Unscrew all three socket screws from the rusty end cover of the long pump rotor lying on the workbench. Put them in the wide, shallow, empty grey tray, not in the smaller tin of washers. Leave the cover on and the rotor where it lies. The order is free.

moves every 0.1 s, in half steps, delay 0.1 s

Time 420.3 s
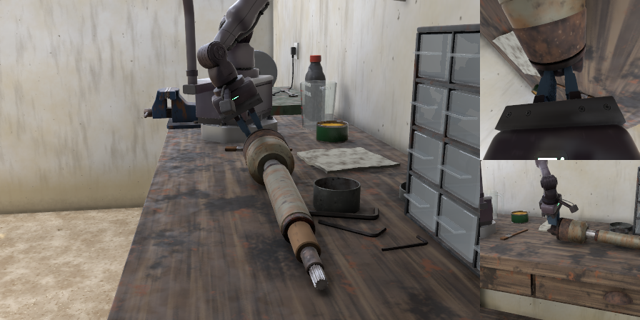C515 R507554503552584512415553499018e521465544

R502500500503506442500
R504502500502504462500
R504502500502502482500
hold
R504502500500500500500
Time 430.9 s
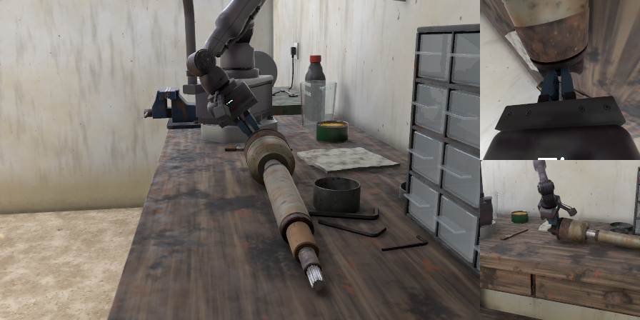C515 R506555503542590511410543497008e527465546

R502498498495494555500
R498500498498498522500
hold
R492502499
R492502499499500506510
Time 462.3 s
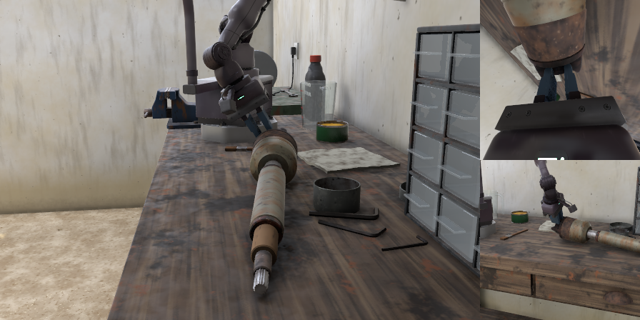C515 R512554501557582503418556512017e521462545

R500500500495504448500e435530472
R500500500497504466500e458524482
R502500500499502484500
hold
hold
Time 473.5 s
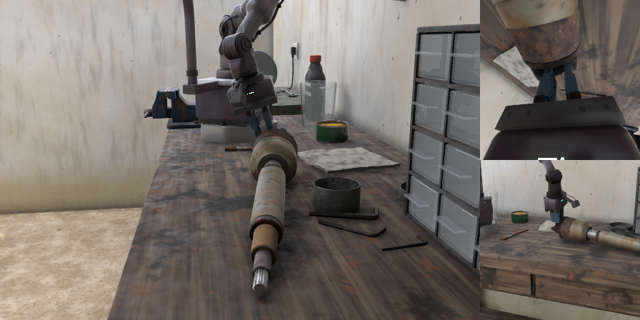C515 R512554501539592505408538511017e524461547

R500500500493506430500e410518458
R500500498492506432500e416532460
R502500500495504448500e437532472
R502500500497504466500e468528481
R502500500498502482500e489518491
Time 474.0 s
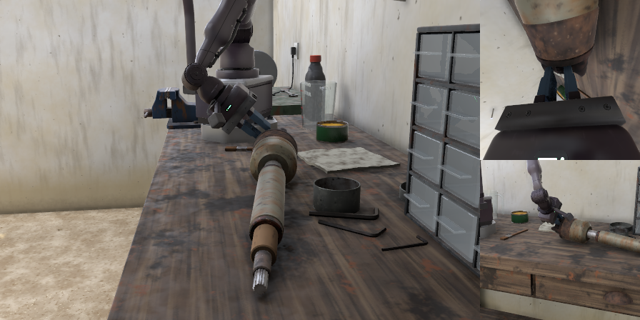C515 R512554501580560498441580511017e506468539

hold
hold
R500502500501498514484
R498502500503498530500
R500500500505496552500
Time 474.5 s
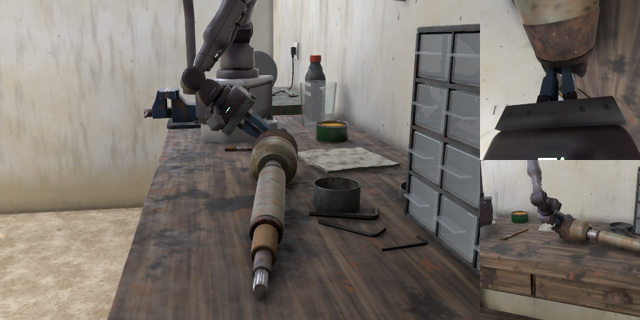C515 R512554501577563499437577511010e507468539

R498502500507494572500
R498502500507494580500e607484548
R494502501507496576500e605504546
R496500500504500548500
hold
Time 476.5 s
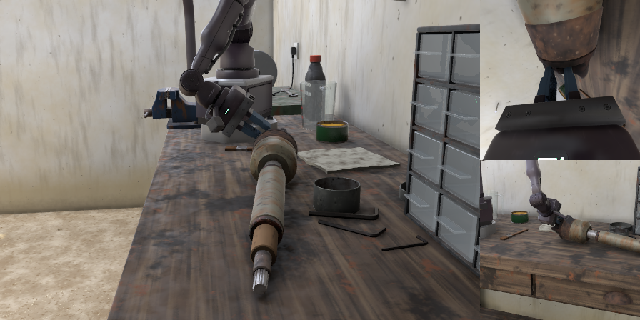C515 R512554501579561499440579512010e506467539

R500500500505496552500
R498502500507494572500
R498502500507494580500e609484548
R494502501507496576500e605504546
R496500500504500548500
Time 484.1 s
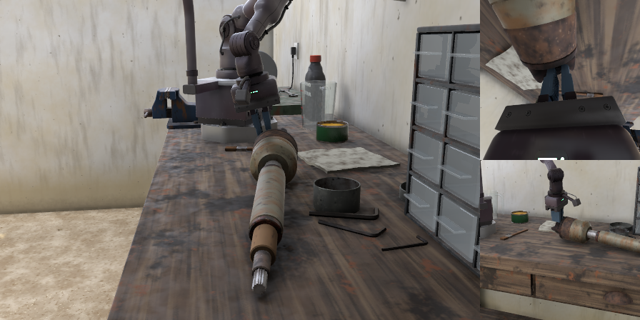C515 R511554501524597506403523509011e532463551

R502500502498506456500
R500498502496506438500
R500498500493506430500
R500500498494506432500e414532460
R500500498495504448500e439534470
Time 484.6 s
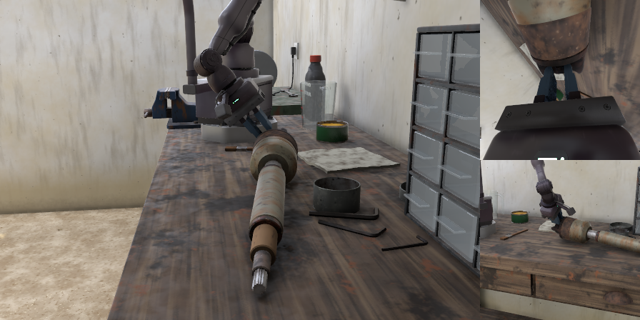C515 R512554502567574501426566512017e515463543

R500500500497504466500e460526482
R502500500498502482500
hold
R500500500
hold
R500500500500500504483
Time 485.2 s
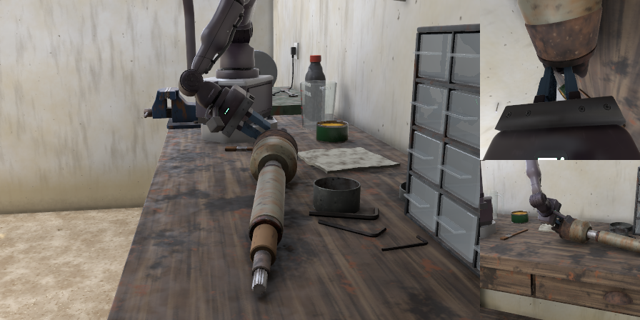C515 R512554501582557498443581511017e505469538

R500500500501500514500
R500500500503498528500
R498502500505494550500
R498502502507494570500
R498504502507494580500e607484548
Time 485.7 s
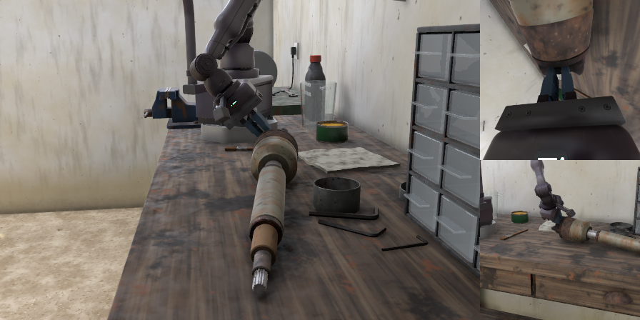C515 R512554501555583503417555510009e518462544

R496502502507496576500e605504546
R496502500504500548500
hold
hold
hold
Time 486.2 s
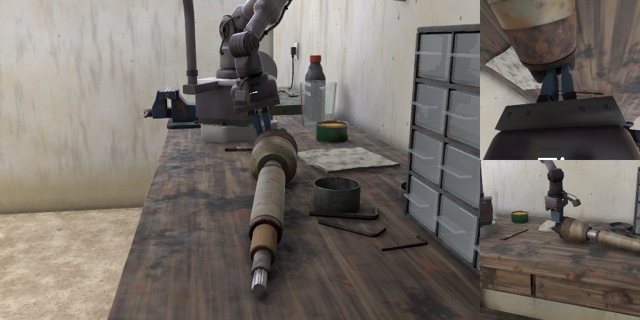C515 R511554501521598506403521509009e533463551

R502498500501502490510
R504498500500504478508
R502498500498506456500
R500498502496506436500
R500498500493506430500
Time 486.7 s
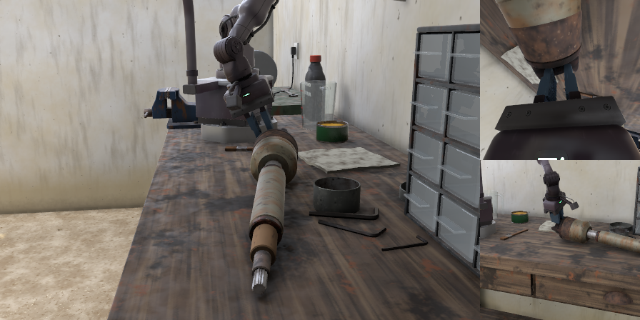C515 R512554501545589505411544511017e526462548

R500500498492506432500e416530462
R500500500493504448500
R502500500497502466500
R502500500499502484500
hold
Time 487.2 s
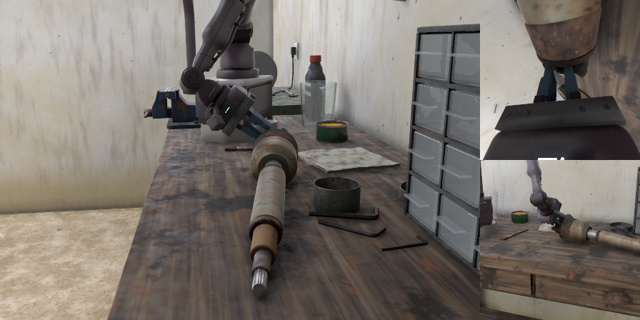C515 R512554501581558498442581511017e506468539

R500500500500500500500
hold
R500502500502500502483
R498502500503498514500
R498500500503498528500
R500502500505496550500
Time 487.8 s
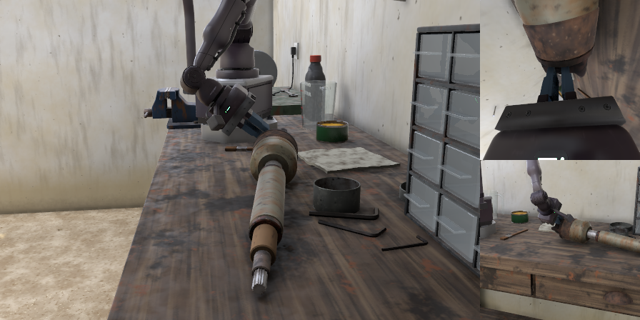C515 R512554501577564499437577512009e507467539

R500502502507494570500
R498504502507494580500e609484548
R496502502507496576500
R498502500504500548500
hold
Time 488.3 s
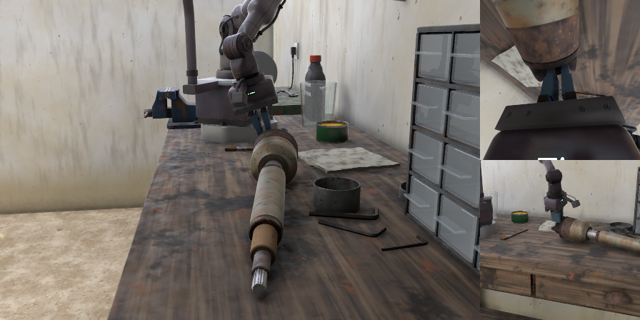C515 R512554501524597506403524508009e530462550

R498500500502502502500
R500500500
hold
R502500500500502498510
R502500500499502490508
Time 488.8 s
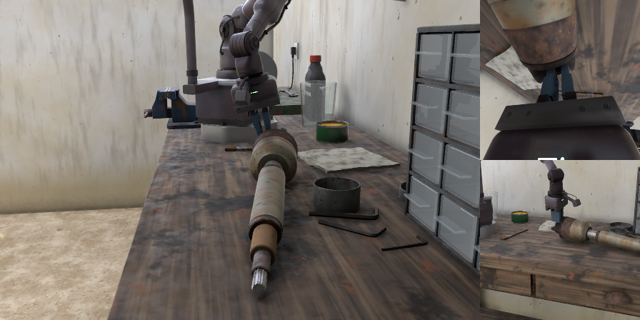C515 R511554501522597506403521509014e532463551

R502498500500504478500
R500498502498504456500
R500498502496506438500
R500498500493506430500e410518458
R500500498494506432500
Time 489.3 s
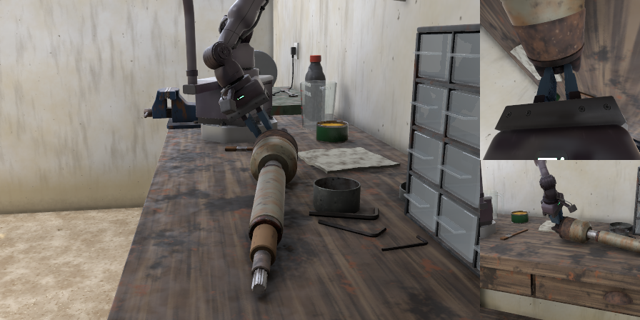C515 R512554502556583503418556512017e520461545

R500500498495504448500
R502500500495502466500
R502500500499502484500
hold
R500500500500500500500
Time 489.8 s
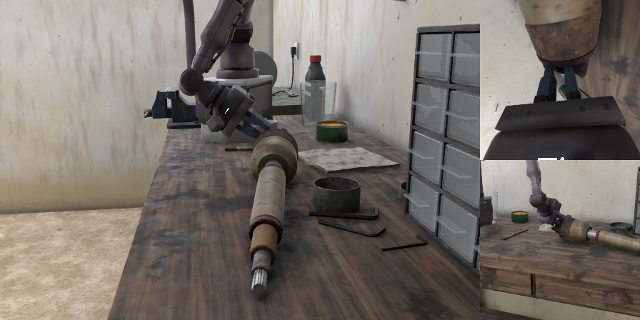C515 R512554501581558498443581511017e505468538

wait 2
R498502500501500512483
R498502500503498530500
R500502502505494552500
R500502502507494570500e594472539
R500502502507494580500e609486546
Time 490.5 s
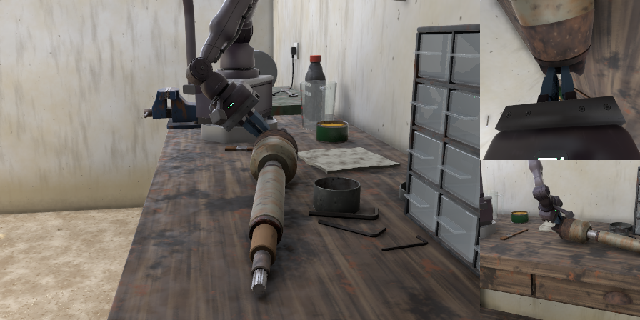C515 R512554501567575501426566511009e512464542

R496502502509494575500e603502547
R496502500504498548500
hold
hold
hold
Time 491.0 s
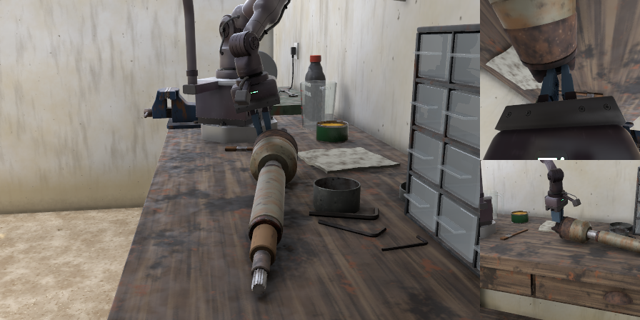C515 R511554501521597506403521508009e532463551

R502500500501502490510
R504498500500504478508
R502498502498506456500
R500498502496506438500
R500498500493506430500
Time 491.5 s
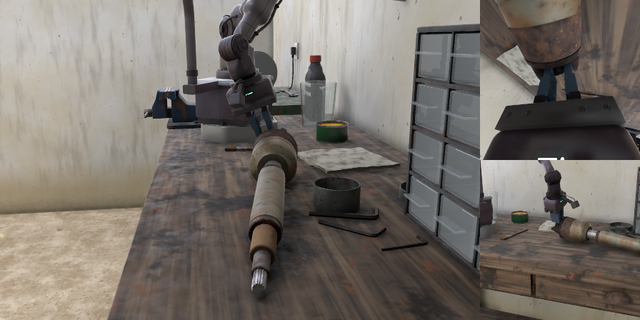C515 R512554502539592505408538511017e525461548

R500500498494506432500
R500500498495504448500e437534470
R502500500495502466500e464526481
R502500500498502482500
hold
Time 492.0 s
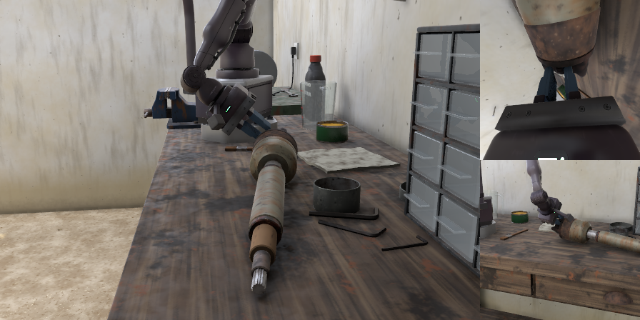C515 R512554501580560499441580511017e505467539

hold
R500502500501498514483
R498502500503498530500
R498502502505496552500
R498500502507494572500
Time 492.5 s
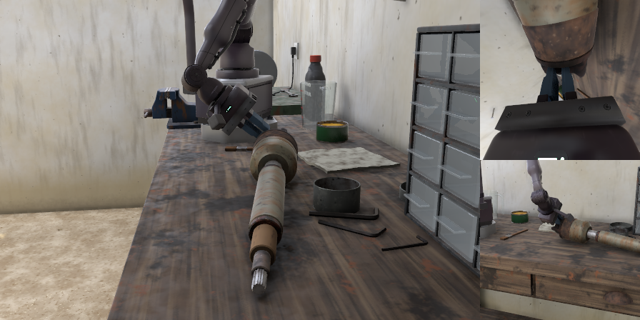C515 R512554501575566500435575512010e508466540

R498502502507494580500e609482548
R496502502507496576500e607502546
R496500502504498548500
hold
hold
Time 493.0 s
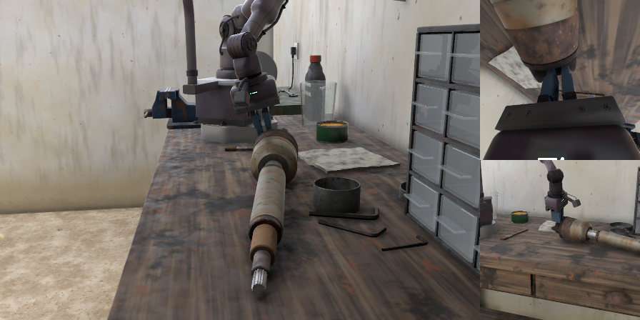C515 R512554501522597506403521508010e532462551

hold
R500498500501502492510
R502496500500504478507
R502496502498506456500
R500498502496506436500
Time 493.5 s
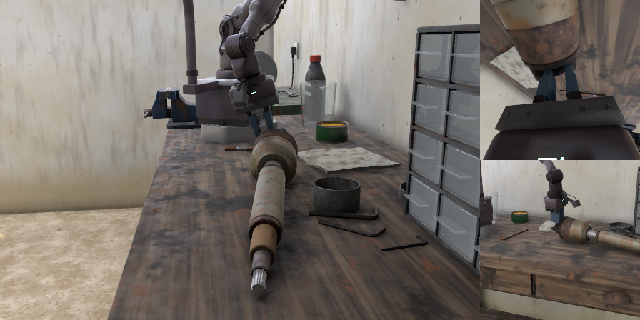C515 R512554501533594506406533510017e525461548

R500500500493506430500
R500500498492506432500
R500500498495506448500e439534472
R500500500497504466500e474532480
R502500502498500482500
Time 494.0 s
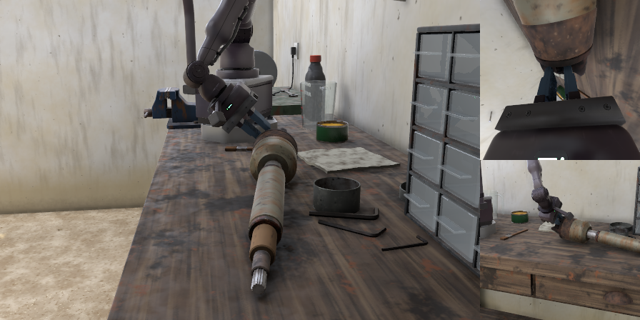C515 R512554501577564499437576512017e507466539

R500500500
R502500500500500500500
hold
R500500500500500504484
R498500500501500514500
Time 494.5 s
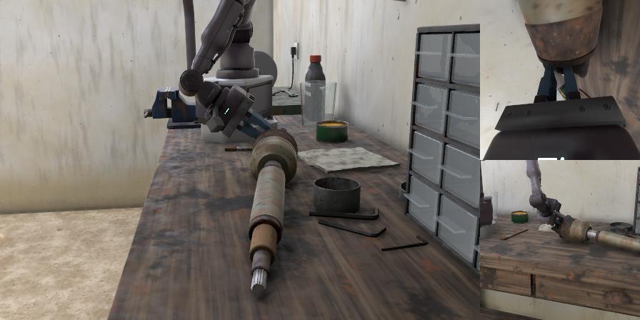C515 R512554501582558498443581511017e505468538

R498500500503498528500
R498500500505496550500
R498502500507494572500
R496502500507494580500e609484548
R496502500507498576500
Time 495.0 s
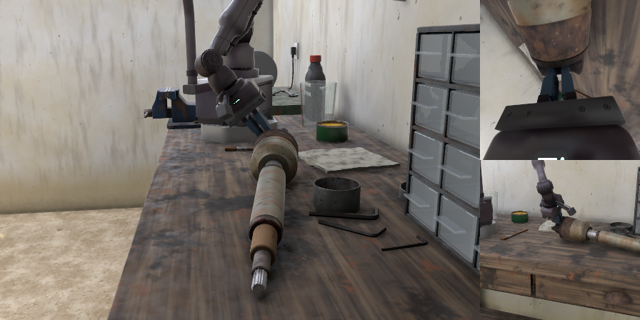C515 R512554501548588504413548509009e525462547

R498500500504500546500
R500500500501502514500
hold
hold
R502498500499502490510
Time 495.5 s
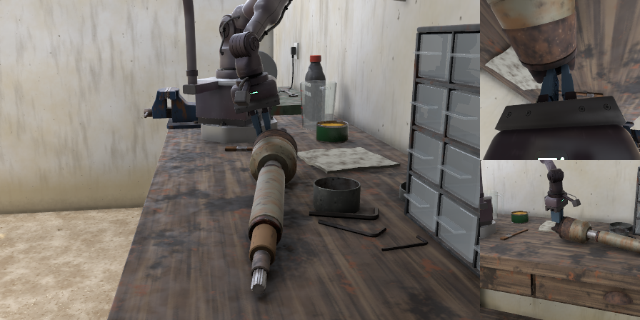C515 R511554502521598506403521509009e533463551

R502496500500504476508
R502498500498504456500
R500498500496506438500
R500498500493506430500e410518458
R500500498492506432500
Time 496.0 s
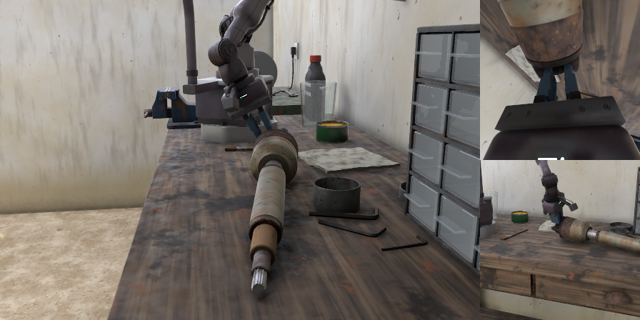C515 R512554502556583503418556512017e515463543

R502502500495504448500
R502500500497502466500
R502500500499502484500
hold
R500500500500500500500
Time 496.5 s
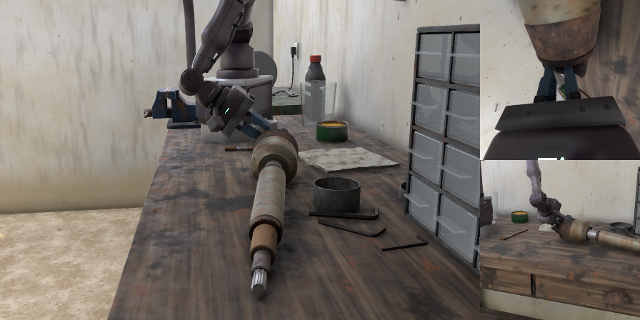C515 R512554501581558498443581511017e505468538

hold
R500500500500500502483
R498500500501498512500
R498502500503498528500
R500502502505496552500
R500502502507494572500e596470541
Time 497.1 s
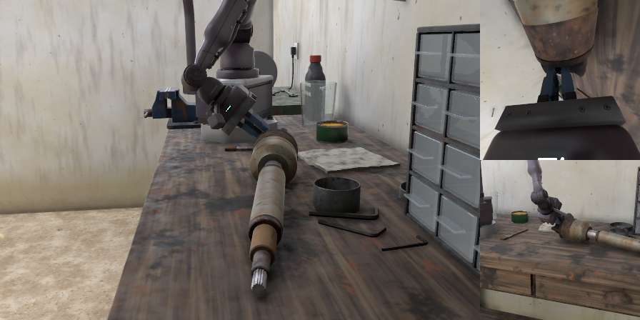C515 R512554501575566499434575511009e509466540

R498504502509494579500e609486546
R496504502509496575500e601504545
R498502500504500548500
hold
hold
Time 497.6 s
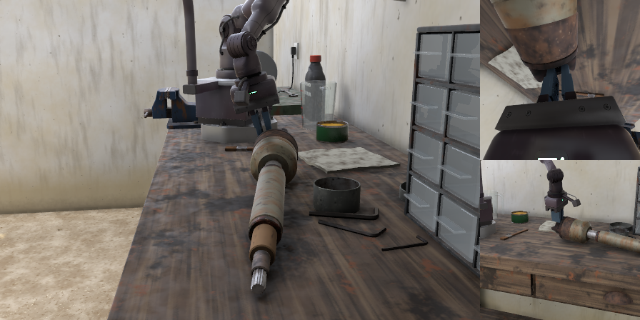C515 R512554501522597506403521509009e533463551

hold
R502500500501502490510
R502498500500504478508
R502498502498506456500
R500500502496506438500
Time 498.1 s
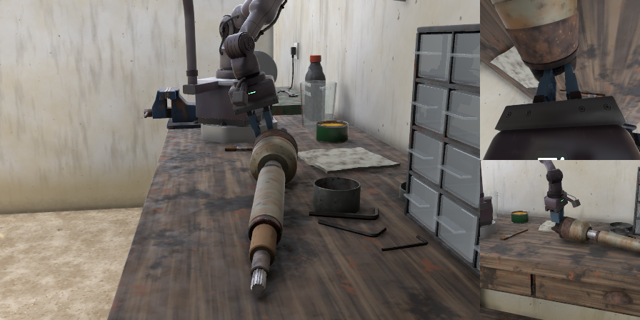C515 R512554501529595506405529510017e529462549

R500500500493506430500e408518456
R500498498492506432500e416532460
R500500498495504448500
R502500500497502466500
R502500500498502482500
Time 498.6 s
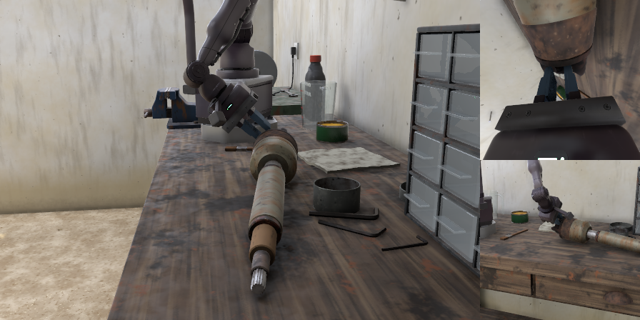C515 R512554501579562499439578511017e506468538

hold
hold
R500500502501498514483
R498502502503498530500
R500502500505496552500
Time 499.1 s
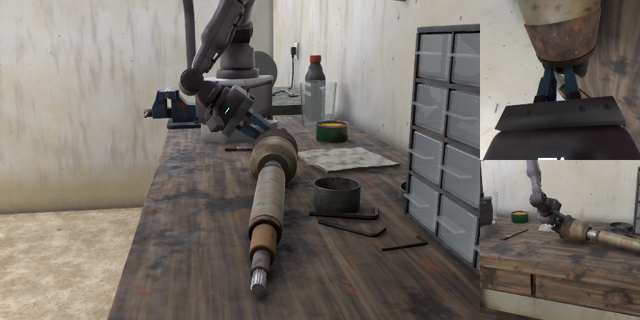C515 R512554501577563499437577511010e509466540

R498502500507494572500
R498502500507494580500e607484548
R496502500507496576500e605504546
R498500500504500548500
hold
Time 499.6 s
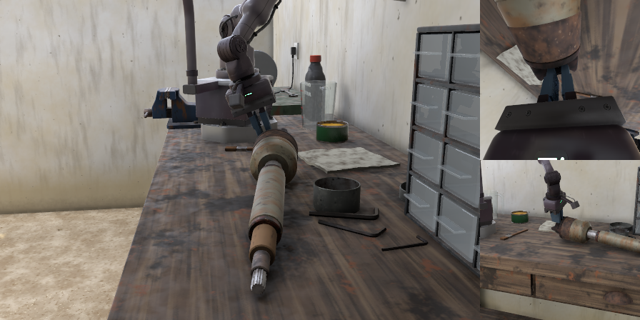C515 R512554501528596506404528509009e530462549

hold
R500500500
R502500500500502498510
R502498500501502490508
R502498500500502478500
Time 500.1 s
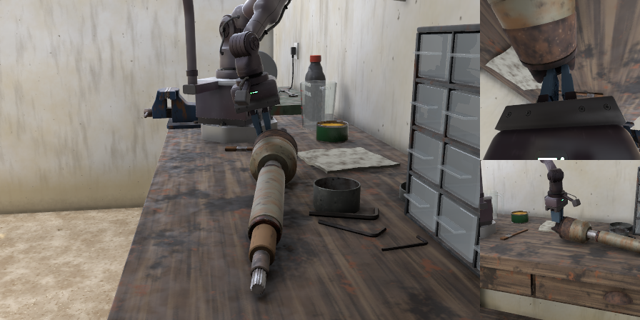C515 R511554501521597506403521509018e532462551

R500498500498504456500
R500498502496506436500
R500500500493506430500
R500500498492506432500e416530462
R502500498493506448500
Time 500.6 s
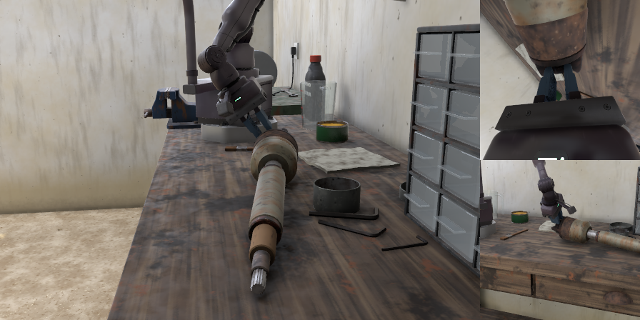C515 R512554502562578502422561512017e514463543

R502500500497504466500
hold
R500500500500500496500
hold
hold
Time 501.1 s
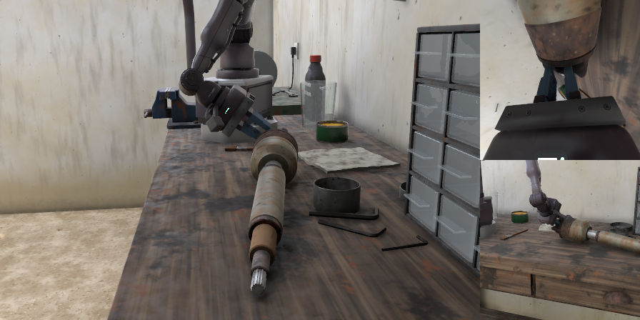C515 R512554501582558498443581511017e505468538

R498502500501498514483
R498502500503498530500
R500502502505496552500
R498502502507494570500
R498504502509494579500e609486546
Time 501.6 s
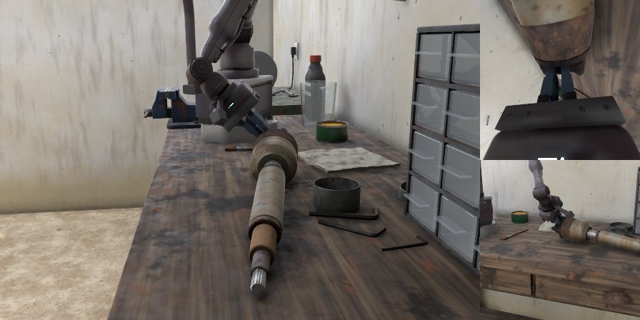C515 R512554501561579502421561511009e517462544

R496504502509496575500e607504546
R500502502504498548500
hold
R498502500
hold
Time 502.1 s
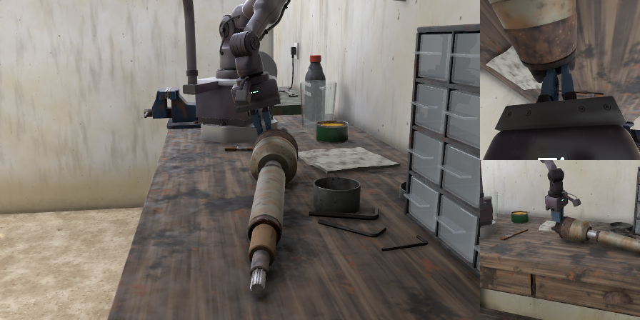C515 R512554501521598506403521509009e532462551

hold
R502500500499502490510
R502498500500504478508
R500498500498506456500
R500498500496506436500
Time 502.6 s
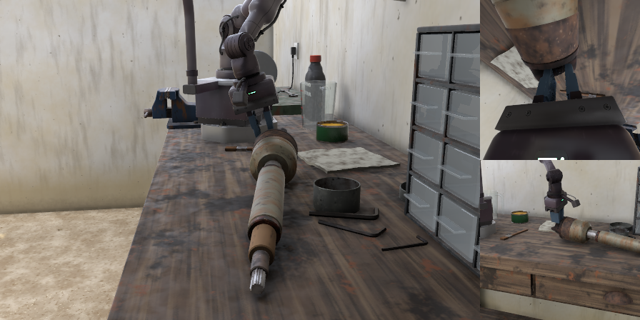C515 R512554501533594506406533510017e525461547

R500498500493506430500
R502498500492506432500e418530461
R502500500495504448500e443534471
R502502500497502466500e470530481
R500500500499502484500e489518491
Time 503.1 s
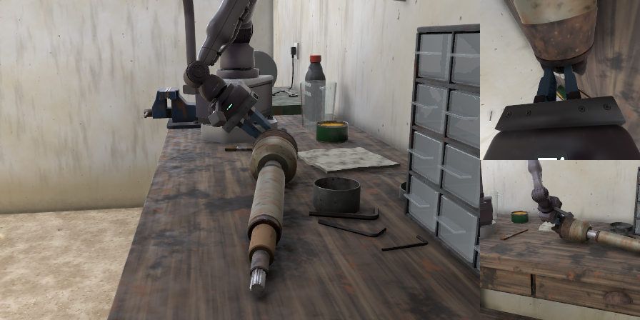C515 R512554501577564499437577511017e507466539

hold
R500500500500500500500
hold
hold
R500502500501500514483
R498502502503498530500
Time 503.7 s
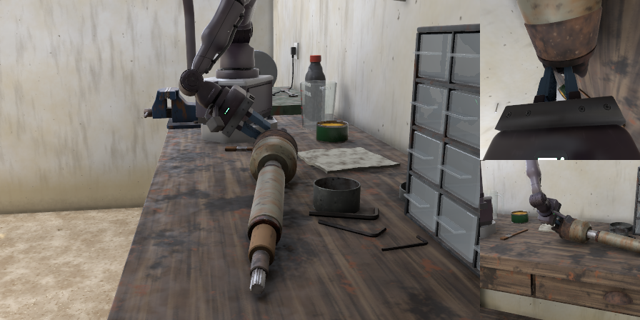C515 R512554501581559498442580511015e506469538

R498500502505494552500
R498502502507494570500
R500502502507494580500e607484548
R496502502507494576500e605504548
R498500502504498548500
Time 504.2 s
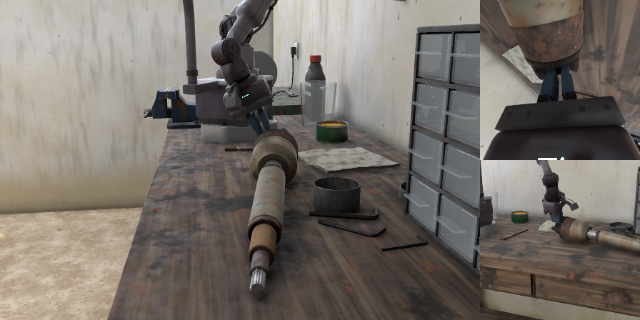C515 R512554502535594505406534509009e525462547

hold
hold
R498500502
R498500502502502498510
R500498502501502490507
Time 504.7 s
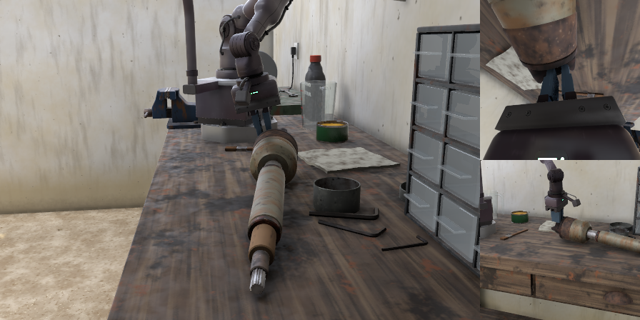C515 R512554502522597506403521509009e533463551

R502498500498502478500
R500498500496504456500
R500498500496506438500
R500498500493506430500
R500500500494506432500e416530460
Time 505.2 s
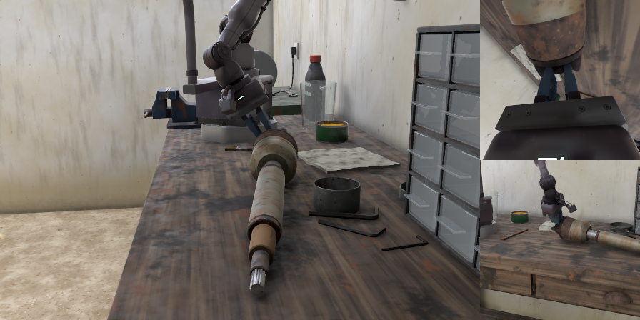C515 R512554502556583503418556512017e520462545

R500500498495504448500
R502500500497504466500
R502500500499502484500
hold
R500500500500500500500
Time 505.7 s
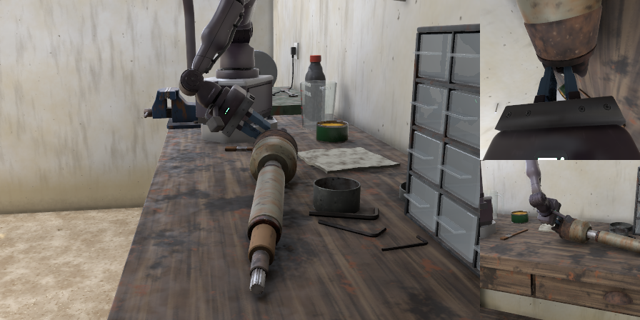C515 R512554502582558498443581511017e505468538

hold
R500500500500500502484
R498500500501498514500
R498500500503498528500
R498502500505496550500
R500502500507494570500
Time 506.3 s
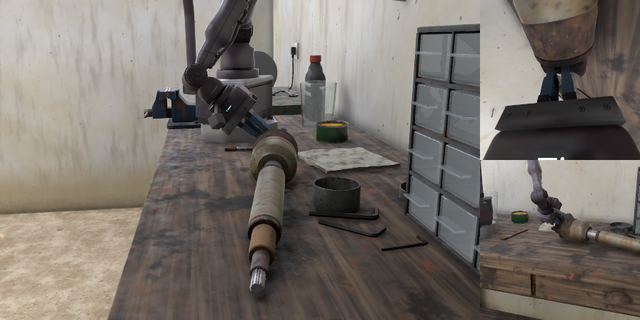C515 R512554502571570500431571512009e513464542

R498502502507494580500e609484548
R496502502507496576500e607504546
R498500500504500548500
hold
hold
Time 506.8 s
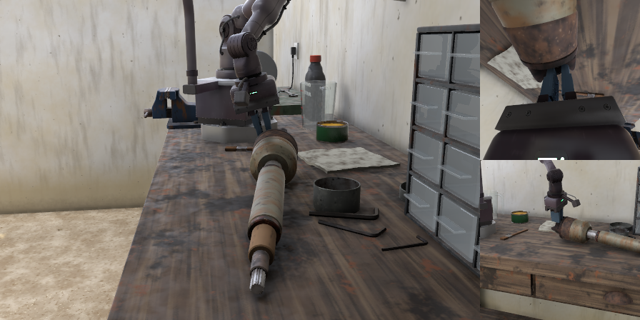C515 R512554502522597506403521509009e533463551

hold
R502498500499502490510
R502498500498504476508
R500498502498504456500
R500498502496504438500
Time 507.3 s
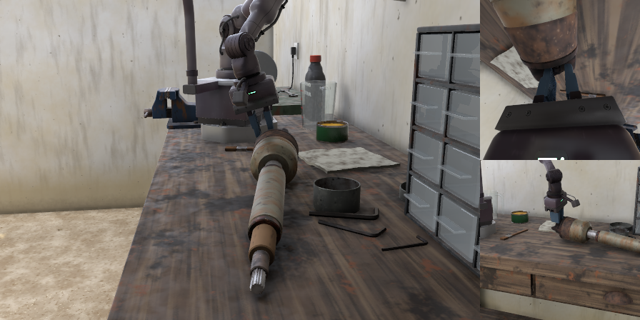C515 R512554502534594505406533510017e526461548

R500498498493506430500
R500500498494506432500e414532460
R500500500495504448500e439534470
R502500500497504466500
R502500500498502482500
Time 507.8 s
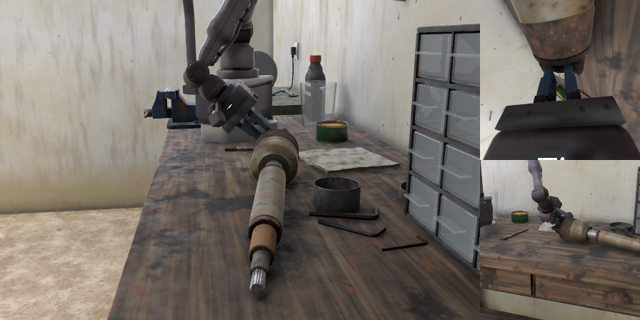C515 R512554502579562499439578511017e506468539

hold
hold
R500502500501500514483
R498502500503498530500
R498502500505494552500
